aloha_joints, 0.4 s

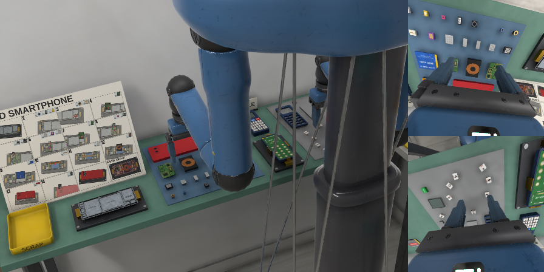R joints 0 -12 119 1 -107 2, 356 -212 66, 0 1 -100, 3 100 1, 51. L joints 5 -8 119 0 -111 -5, 373 239 83, 0 0 -100, 0 100 0, 94. Torso joints 731. Base. Camera -842 538 1006, 79 -23 -57, -34 -94 -9
[0.081, -0.145, 2.081, 0.001, -1.936, -0.081, 1.00, -0.005, -0.208, 2.085, 0.011, -1.876, 0.038, 0.54, 0.731, 0.000, 0.000, 0.000]

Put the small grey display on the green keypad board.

[0.080, -0.145, 2.081, 0.000, -1.936, -0.080, 1.00, 0.358, -0.153, 1.988, 0.003, -1.836, -0.303, 0.54, 0.731, 0.000, 0.000, 0.000]
